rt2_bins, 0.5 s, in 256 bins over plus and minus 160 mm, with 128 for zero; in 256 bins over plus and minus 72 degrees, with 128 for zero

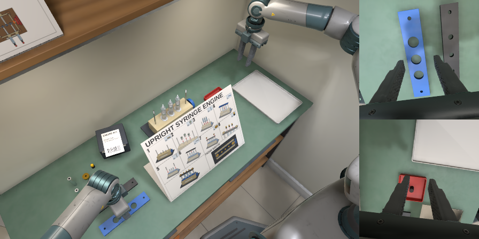R 719 -324 220, 0 0 -100, -98 -18 0, 38. L 444 407 45, 0 0 -100, 98 19 0, 60. Base. Camera 138 333 977, 49 -27 -83, -49 -87 0

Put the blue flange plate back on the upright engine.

0 128 128 128 128 128 128 179 123 128 117 128 128 128 136 128 128 128
